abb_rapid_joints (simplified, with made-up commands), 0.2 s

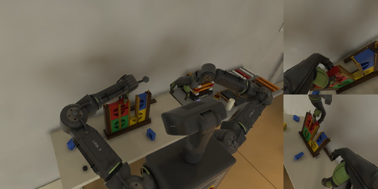R joints 134 75 -101 125 100 -75 27, 385 -253 1052, 1 1 -100, 90 43 1, 70, tips 15 4 125, 24 89 126, 6 89 126, -10 40 66, -21 39 60. L joints 117 21 -99 97 79 -80 80, 520 27 1015, 0 -1 -100, -100 -5 0, 18, tips 15 -29 124, 24 -62 125, 6 -63 125, -10 -42 56, -22 -42 51. Torso joints 318. Base. Camera -190 346 1736, 64 -40 -66, -49 -87 5
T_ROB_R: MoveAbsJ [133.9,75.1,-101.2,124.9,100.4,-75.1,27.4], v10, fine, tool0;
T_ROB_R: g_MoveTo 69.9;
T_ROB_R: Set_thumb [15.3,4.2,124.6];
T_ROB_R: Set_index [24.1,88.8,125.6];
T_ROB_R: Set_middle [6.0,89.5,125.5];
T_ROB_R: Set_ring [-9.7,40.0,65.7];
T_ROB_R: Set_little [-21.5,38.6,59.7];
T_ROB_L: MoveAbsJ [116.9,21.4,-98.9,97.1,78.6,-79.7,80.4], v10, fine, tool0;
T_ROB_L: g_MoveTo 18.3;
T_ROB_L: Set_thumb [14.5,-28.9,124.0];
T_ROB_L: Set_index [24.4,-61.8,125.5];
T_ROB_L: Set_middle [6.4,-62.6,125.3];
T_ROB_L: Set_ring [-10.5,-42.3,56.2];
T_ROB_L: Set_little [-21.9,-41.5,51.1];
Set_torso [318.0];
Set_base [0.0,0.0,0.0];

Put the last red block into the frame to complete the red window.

T_ROB_R: g_MoveTo 70.3;
T_ROB_R: Set_thumb [15.4,3.7,124.5];
T_ROB_R: Set_index [24.1,88.6,125.6];
T_ROB_R: Set_middle [6.0,89.6,125.5];
T_ROB_R: Set_ring [-9.8,40.2,65.4];
T_ROB_R: Set_little [-21.3,38.6,59.7];
T_ROB_L: MoveAbsJ [116.2,21.6,-99.3,97.9,77.5,-79.3,81.4], v50, fine, tool0;
T_ROB_L: g_MoveTo 3.5;
T_ROB_L: Set_thumb [17.6,-53.8,115.1];
T_ROB_L: Set_index [22.0,-48.7,120.7];
T_ROB_L: Set_middle [6.2,-51.3,120.4];
T_ROB_L: Set_ring [-10.7,-42.5,56.0];
T_ROB_L: Set_little [-21.5,-41.5,51.0];
